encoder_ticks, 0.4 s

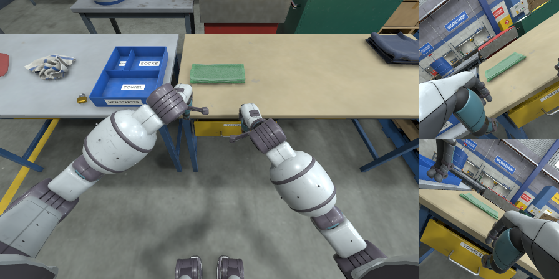R joints 26 28 -26 125 -5 -68 39, 636 -148 844, 33 0 -95, 95 1 33, 28, tips 22 33 153, 30 81 155, 6 81 154. L joints 50 34 -44 125 8 -87 53, 652 91 913, 19 0 -98, -98 -1 -19, 44, tips 22 -26 153, 30 -91 155, 6 -90 155. Torso joints 489. Base. Head 0 58. Camera 179 0 1439, 53 0 -85, 0 -100 0
2346,2366,1756,3472,1997,1270,2487,28,22,33,153,30,81,155,6,81,154,2614,2432,1549,3473,2134,1053,2650,44,22,-26,153,30,-91,155,6,-90,155,489,0,0,2048,2049,2709

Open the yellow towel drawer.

2258,2336,1747,3394,1817,1468,2572,22,22,38,152,30,77,153,6,79,153,2614,2432,1549,3473,2133,1053,2650,44,22,-26,153,29,-91,155,6,-90,155,489,0,0,2048,2050,2709
